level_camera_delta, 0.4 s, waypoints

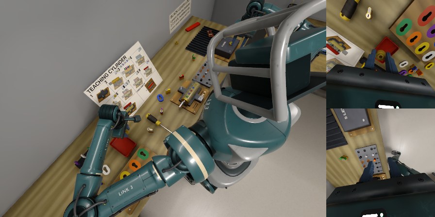R 385 603 717, -1 100 1, 82 1 -57, 40. L -226 670 232, -1 100 0, -13 0 -99, 26. Base. Camera 823, -6 88 47, 100 7 0

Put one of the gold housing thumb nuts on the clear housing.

R500500500 L627500579501505500474
